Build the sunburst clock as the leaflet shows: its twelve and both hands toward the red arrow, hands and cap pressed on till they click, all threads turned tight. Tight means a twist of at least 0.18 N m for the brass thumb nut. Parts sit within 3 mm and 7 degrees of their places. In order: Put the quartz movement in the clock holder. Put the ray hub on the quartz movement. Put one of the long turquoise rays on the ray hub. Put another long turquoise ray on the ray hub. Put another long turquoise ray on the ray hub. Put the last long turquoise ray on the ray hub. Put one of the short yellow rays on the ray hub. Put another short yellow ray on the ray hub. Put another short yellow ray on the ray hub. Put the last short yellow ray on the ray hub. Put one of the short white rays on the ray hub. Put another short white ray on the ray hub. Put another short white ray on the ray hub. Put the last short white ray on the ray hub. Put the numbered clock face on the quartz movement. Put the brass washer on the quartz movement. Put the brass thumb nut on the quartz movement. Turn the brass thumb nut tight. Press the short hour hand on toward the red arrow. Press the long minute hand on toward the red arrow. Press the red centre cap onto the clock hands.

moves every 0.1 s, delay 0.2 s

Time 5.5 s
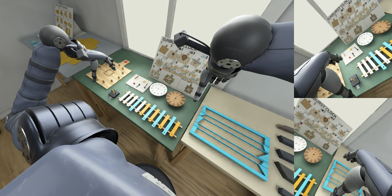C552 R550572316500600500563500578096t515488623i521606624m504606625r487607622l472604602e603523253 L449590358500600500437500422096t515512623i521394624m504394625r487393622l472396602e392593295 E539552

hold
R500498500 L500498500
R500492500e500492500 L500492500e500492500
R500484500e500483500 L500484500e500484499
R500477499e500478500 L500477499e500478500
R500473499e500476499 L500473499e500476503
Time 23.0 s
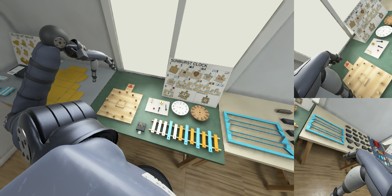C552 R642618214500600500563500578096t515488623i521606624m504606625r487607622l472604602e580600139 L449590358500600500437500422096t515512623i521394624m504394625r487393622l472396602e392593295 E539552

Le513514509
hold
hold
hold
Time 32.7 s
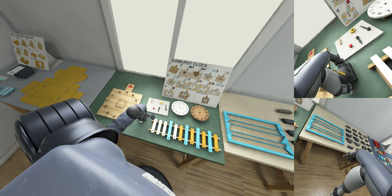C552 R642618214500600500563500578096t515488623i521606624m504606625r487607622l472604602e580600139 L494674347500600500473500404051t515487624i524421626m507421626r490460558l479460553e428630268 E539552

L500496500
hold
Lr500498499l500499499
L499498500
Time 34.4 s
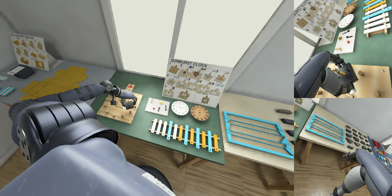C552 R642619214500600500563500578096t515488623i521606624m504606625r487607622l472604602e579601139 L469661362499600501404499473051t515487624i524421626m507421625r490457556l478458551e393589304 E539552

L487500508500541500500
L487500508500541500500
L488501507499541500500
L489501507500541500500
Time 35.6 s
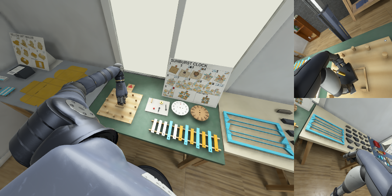C552 R642619214500600500563500578096t515488623i521606624m504606625r487607622l472604602e579601139 L454662372500600500494500600051t516487624i524422626m507422625r490457556l478458551e421594331 E539552

L498517501
L500515500
hold
L501501500501500500500
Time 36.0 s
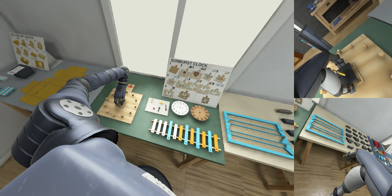C552 R642618214500600500563500578096t515488623i521606624m504606625r487607622l472604602e580600139 L451667374500600500529500596051t516487624i524422626m507422625r490457556l478458551e425592335 E539552

hold
hold
L500501499
L500504499500501501500
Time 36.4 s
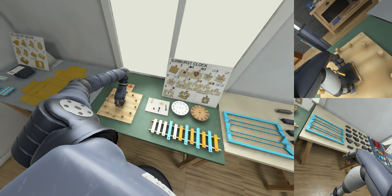C552 R642618214500600500563500578096t515488623i521606624m504606625r487607622l472604602e580600139 L451669374499600501529500596051t516487624i524422626m507422625r490457556l478458551e426593335 E539552

L500505500
L500505500
L500503500
hold
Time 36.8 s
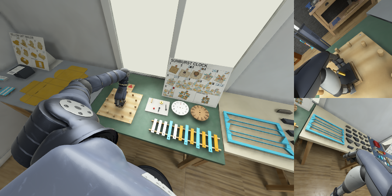C552 R642618214500600500563500578096t515488623i521606624m504606625r487607622l472604602e580600139 L451670374498600501530500595051t516487624i524422626m507422625r490457556l478458551e426593335 E539552

hold
Lt501485499i500507499m499508499
Lt500496500i500502500m500502500
Lt500501500i500499500m500499500
Lt500502500i500498500m500497500
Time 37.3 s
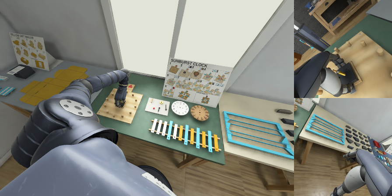C552 R642618214500600500563500578096t515488623i521606624m504606625r487607622l472604602e580600139 L451671374498600501530500595051t516487624i524422626m506422625r490457556l478458551e427594335 E539552

Lt500503500i500496500m500496500
Lt500504500i500495500m500495500
Lt500506500i500492500m500490500r500501502l500501501
Lt499504500m500490500r500502506l501502505
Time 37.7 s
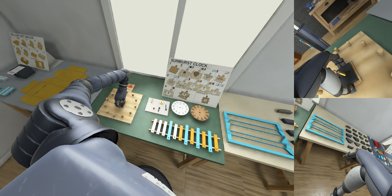C552 R642618214500600500563500578096t515488623i521606624m504606625r487607622l472604602e580600139 L451671374498600501530500595056t516490624i524419626m506420625r490457556l478458551e427594335 E539552

Lm500495500r500502504l501503505
Li500499500m500500499r500502507l501502506
Lm500502500l500500503
Lt500499500r500500505l500500503
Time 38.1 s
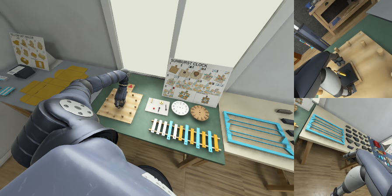C552 R642618214500600500563500578096t515488623i521606624m504606625r487607622l472604602e580600139 L451671374498600501530500595070t515495624i524412626m506410625r490459560l478460554e427594335 E539552

Lr500500502
hold
Ll501500501
L499497500
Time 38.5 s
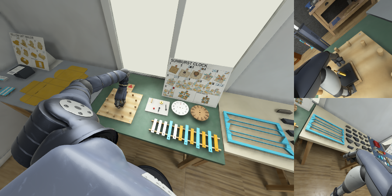C552 R642618214500600500563500578096t515488623i521606624m504606625r487607622l472604602e580600139 L451671374498600501530500595068t515495624i524411626m506412625r490460566l478461559e427594335 E539552

L499487500
L500475500e490485503
L500466500e487479504
L504465499500496500500e488477505
L520474496500483500500e496486505
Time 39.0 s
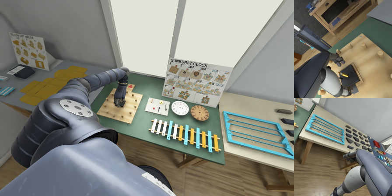C552 R642619214500600500563500578096t515488623i521606624m504606625r487607622l472604602e580600139 L451666373498600501530500595068t515495624i524411626m506412625r490460566l479461559e424591335 E539552

L538484494500469500500e503498503
L551492492500459499500e505506500
L557496491500453499500
L560498490500451499500
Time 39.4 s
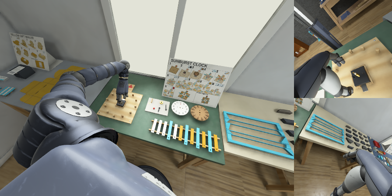C552 R642619214500600500563500578096t515488623i521606624m504606625r487607622l472604602e580601139 L459654372498600501507499600068t515495624i524411626m506412625r490460566l479461559e422585337 E539552

L561499489501451498500
L564500489501452498500
L565500489501454498500
L566500489501457498500
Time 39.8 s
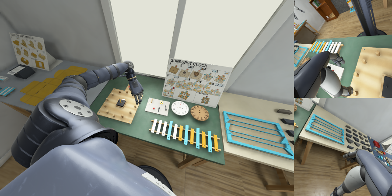C552 R642619214500600500563500578096t515488623i521606624m504606625r487607622l472604602e579601139 L484654368498600501442498581068t515495624i524411626m506412625r490460566l479461559e422589335 E539552

L566501489501459498500
L566502489501463498500
L566501489501467498500
L566501489501471498500
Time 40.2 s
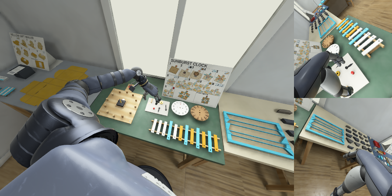C552 R642619214500600500563500578096t515488623i521606624m504606625r487607622l472604602e579601139 L511654363498600500405498531068t515495624i524411626m506412625r490460566l479461559e424594333 E539552

L567502489501474499500
L567503489501478499500
L566504489501481499500
L566504489501484499500
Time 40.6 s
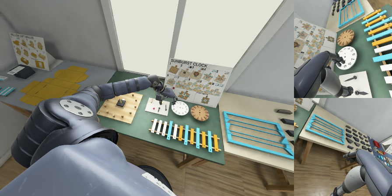C552 R642619214500600500563500578096t515488623i521606624m504606625r487607622l472604602e580601139 L539654359500600500401500487068t515495624i524411626m506412625r490460566l479461559e440604333 E539552

L566504489502486499500
L566506489502489499500
L564508489501491500500
L560510490501493500500
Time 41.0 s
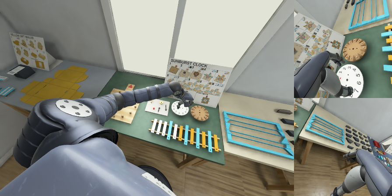C552 R642619214500600500563500578096t515488623i521606624m504606625r487607622l472604602e579601139 L567656354501600500407501464068t515495624i524411626m506412625r490460566l479461559e465612329 E539552

L551513491501495499500e552492485
L532516494502497499500e533494489
L515516498
L504511500501499500500
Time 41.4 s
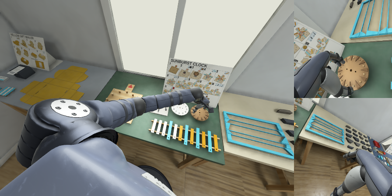C552 R641619214500600500563500578096t515488623i521606624m504606625r487607622l472604602e579601139 L591660350501600499411501454068t515495624i524411626m506412625r490460566l479461559e490611323 E539552

hold
hold
hold
hold
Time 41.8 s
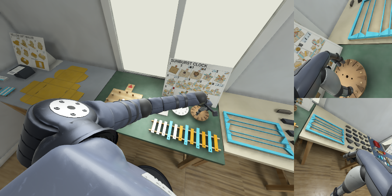C552 R642619214500600500563500578096t515488623i521606624m504606625r487607622l472604602e579601139 L595664349501600501412501452068t515495624i524411626m506412625r490460566l479461559e495610320 E539552

Lt500506500i500492498m500496499r500500502
Lt498520497i499478493m499484496r499499515l500501507
Lt499532491i498468488m499473492r496473543l498492531
Lt498533485i497471486m498466486r495432544l494457545
